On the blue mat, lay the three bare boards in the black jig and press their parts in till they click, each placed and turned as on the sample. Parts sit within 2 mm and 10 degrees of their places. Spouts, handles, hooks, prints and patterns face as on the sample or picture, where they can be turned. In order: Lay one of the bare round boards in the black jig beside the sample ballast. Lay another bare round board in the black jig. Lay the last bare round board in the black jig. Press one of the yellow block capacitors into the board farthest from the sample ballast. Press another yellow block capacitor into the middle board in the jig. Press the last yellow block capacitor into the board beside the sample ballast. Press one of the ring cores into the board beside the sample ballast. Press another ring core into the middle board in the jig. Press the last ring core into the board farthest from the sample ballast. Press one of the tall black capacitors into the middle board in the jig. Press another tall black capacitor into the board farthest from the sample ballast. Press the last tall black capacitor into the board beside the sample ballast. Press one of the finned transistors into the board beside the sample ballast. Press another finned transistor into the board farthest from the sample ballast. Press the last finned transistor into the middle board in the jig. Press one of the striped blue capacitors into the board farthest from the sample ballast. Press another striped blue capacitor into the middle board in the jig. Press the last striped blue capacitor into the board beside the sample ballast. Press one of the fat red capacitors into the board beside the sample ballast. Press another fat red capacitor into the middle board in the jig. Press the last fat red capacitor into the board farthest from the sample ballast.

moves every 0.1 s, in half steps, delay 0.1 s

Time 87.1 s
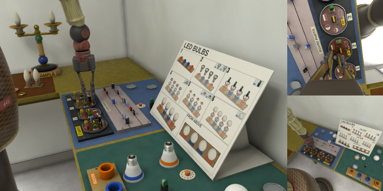C523 R431615530500600500401500484019e408445508

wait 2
R498484498
R498472498
R498466500
R500472504500500500504
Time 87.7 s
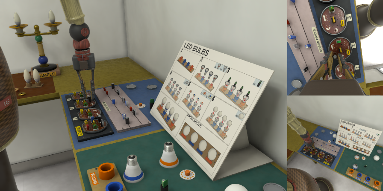C523 R431612530500600500401500484019e408443507

R514482527
R528492554500502500500
R545498589500504500500
R557498612500504500500
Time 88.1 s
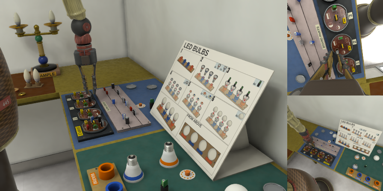C523 R434609535500600500401500485019e407442508

R566494625502504500500
R564494623502504500500
R557494608
R545496585502504498500
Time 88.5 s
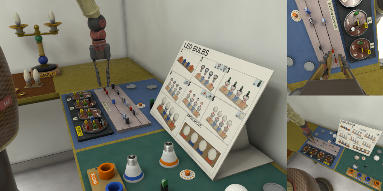C523 R447609559499600499401499488023e409451517

R526498550
R510502523
R500508504
R500512500
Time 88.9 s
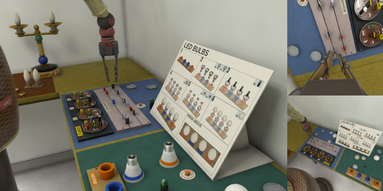C523 R454610572500600499401500489023e410458522

R500508498
hold
hold
hold
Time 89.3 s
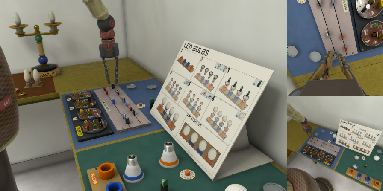C523 R454612572500600500401500489023e410460522

R496504498
R496512500500502500500
R496516500
R498514500500502500477
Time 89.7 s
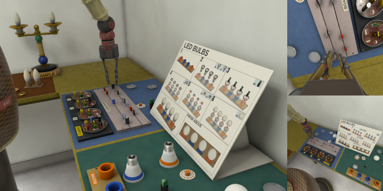C523 R454614572500600500400500490023e411461523

R498508498
R498504498
hold
hold
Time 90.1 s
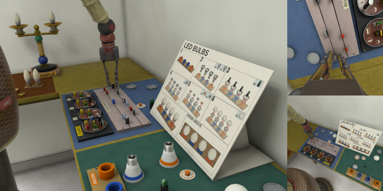C523 R454616572500600500400500491018e411463523

hold
hold
hold
R498484498
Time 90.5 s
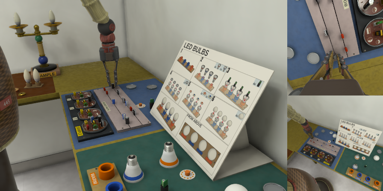C523 R454616572500600500400500491013e411463523

R496470496
R492460495
R479462488500498500500
R450474472
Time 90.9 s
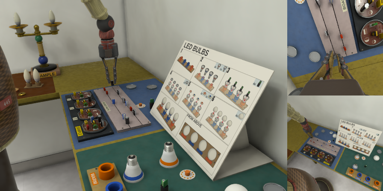C523 R453611572500600500400500491013e410459522

R418486454500496500500
R389496438500494500500
R381496435498494502500
R395498444498496502500
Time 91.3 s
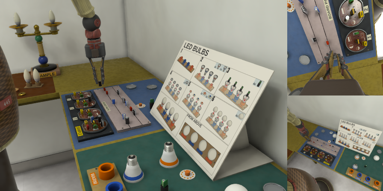C523 R436609563501600501401501487013e404450520

R423498460
R458500477
R481502489
R496506498
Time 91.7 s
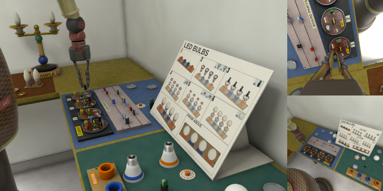C523 R422610555500600500401500486013e397444520

R498510498500498500500
R498506498
R498500498
hold
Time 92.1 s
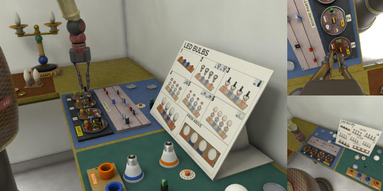C523 R422612556500600500401500485013e397446520

hold
R498502498500496500500
R498506498500492500500
R498508498500492500500
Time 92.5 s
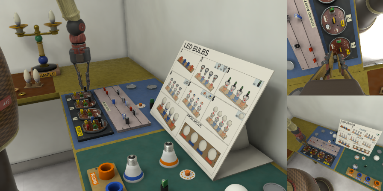C523 R422612555500600500401500484013e397446521

R498508498
R498508498
R498508498
R498506498
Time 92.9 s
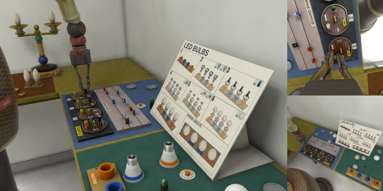C523 R422614555500600500402500481013e398448521

R498508496
R498510496
hold
hold
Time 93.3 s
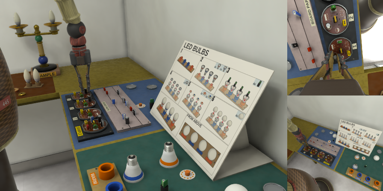C523 R422615555500600500402500481013e398449521

R498502498500500500510
R498496498500500500506
hold
hold
hold
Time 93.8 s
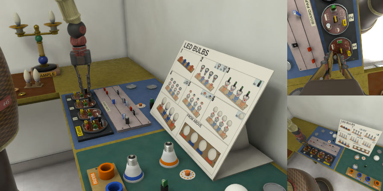C523 R422615556500600500402499481019e398449521

hold
hold
hold
hold
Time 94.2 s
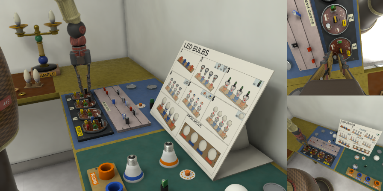C523 R422615555500600500402500481019e398449521

R498484498
R498472498
R500466496
R503472490500500500504
R518482469
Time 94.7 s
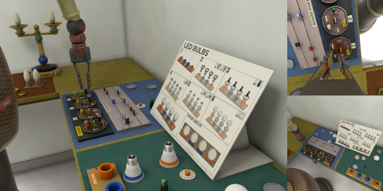C523 R422611555500600500402500481019e397445520

R536490445500502500500
R557498411
R574496390500504500500
R582496375
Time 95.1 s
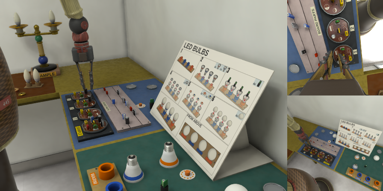C523 R429609545500600500402500482023e403443514

R584496373500504498500
R582498373
R582496373498504498500
R582496373498504498500
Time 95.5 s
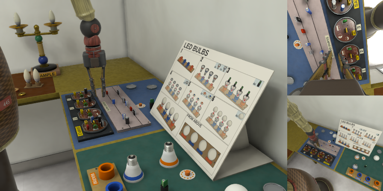C523 R446609521499600501401500484023e416441498

R584496373498504498500
R584498373
R583496377498502498500
R572496390498504498500
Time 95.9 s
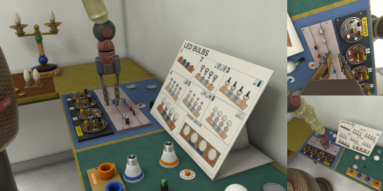C523 R463609495499600501401500487023e426442480

R559496411
R536498443
R516502473
R503510492
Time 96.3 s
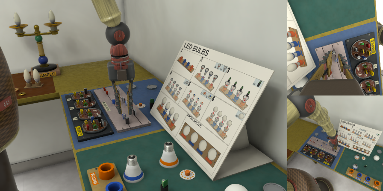C523 R475609477500600501401500488023e432444467

R502514498
R500510500
hold
hold
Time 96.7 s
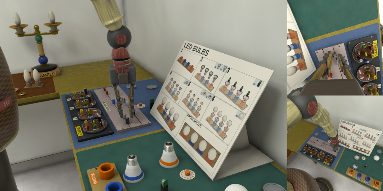C523 R476612476500600500401500488023e434447466

hold
R496504498
R498512498
R498518498
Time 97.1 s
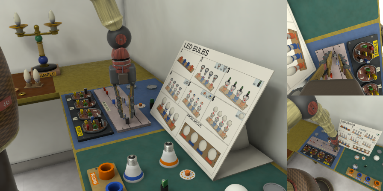C523 R476612476500600500401500488023e434447467

R500514498500500500477
R498508498
R498504498
hold
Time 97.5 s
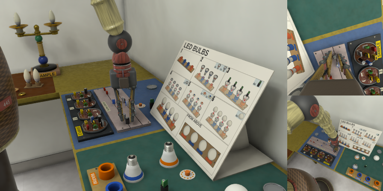C523 R476616476500600500401500488023e435450467

hold
hold
hold
hold
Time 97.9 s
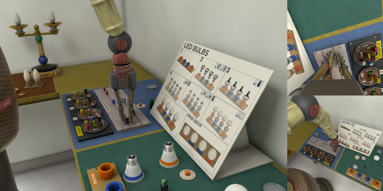C523 R476616476500600500401500488014e435450467

hold
R498486498
R496472498
R492460503
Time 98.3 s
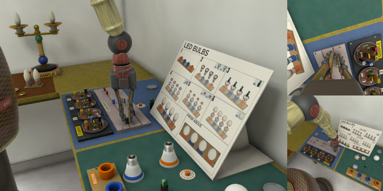C523 R476616476500600500401500488013e435450467

R483456509
R462468527
R437484547
R409498569
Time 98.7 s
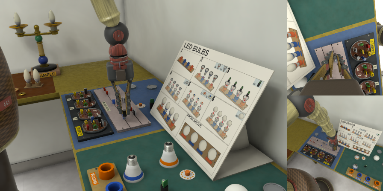C523 R473608479500600500401500488013e431443468

R396498582
R390498585
R396496578
R416496561
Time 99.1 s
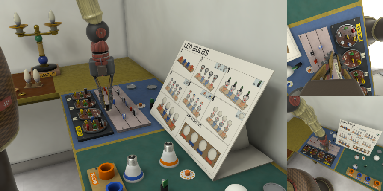C523 R454609494501600499401500488013e423440481

R441498543
R468502523502502502500
R489506507
R498510500
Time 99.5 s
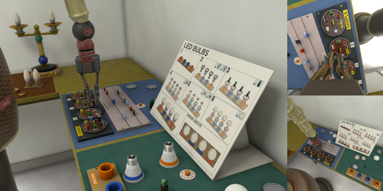C523 R441609504500600499401500489013e416438490

R500514498
hold
R496502498
hold
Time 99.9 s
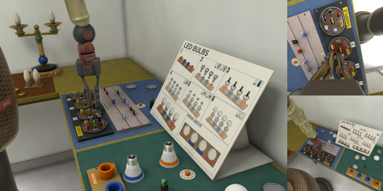C523 R441612504500600500401500489013e418441490

hold
hold
R498500498500496500500
R498506500500494500500
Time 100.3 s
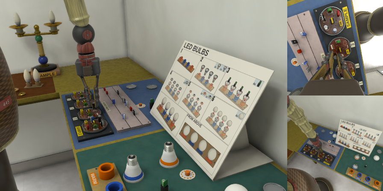C523 R441612504500600500401500489013e417441490

R498508500
R498508498
R498506498
R498508498
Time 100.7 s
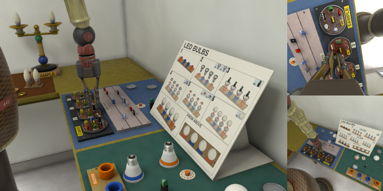C523 R441614505500600500401500486013e418443491

R498506500
R498508498
R498508498
hold
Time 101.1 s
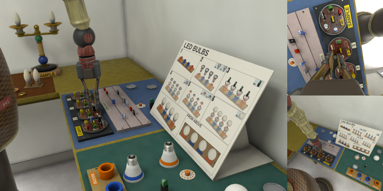C523 R441615505500600500401500486013e419444491

hold
R498502498502500500510
R498496498502500500506
hold
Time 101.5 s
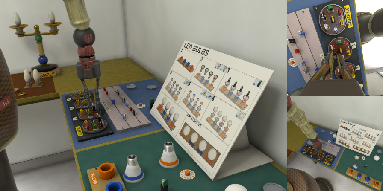C523 R441615505500600500401499486013e419444491

R496496498500500498500
R496496498
hold
hold
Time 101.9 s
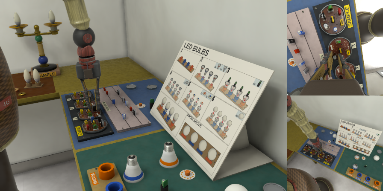C523 R440615504500600500401500486019e418443491

hold
hold
hold
R498484498
R498474498
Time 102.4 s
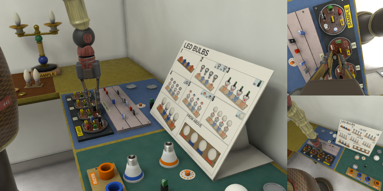C523 R441614504500600500401500486019e418443491

R500468498
R504472496
R523480492500496500500
R551490488500492500500
